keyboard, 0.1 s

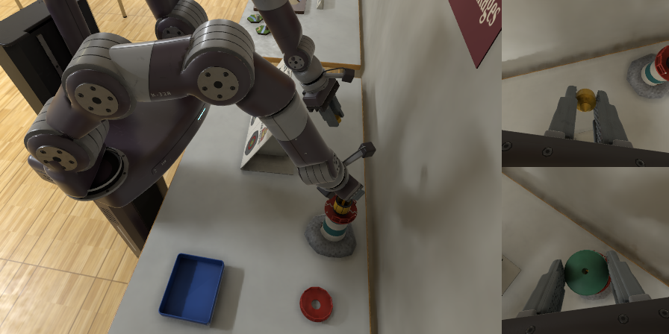R 224 646 446, 49 80 35, 58 0 -82, 53. L 219 615 653, 52 85 -10, -51 21 -83, 24. Base. Camera 917, -2 78 62, 100 3 0

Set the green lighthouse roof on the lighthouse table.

R> a10 r2 s9 e1 x6 L> x9
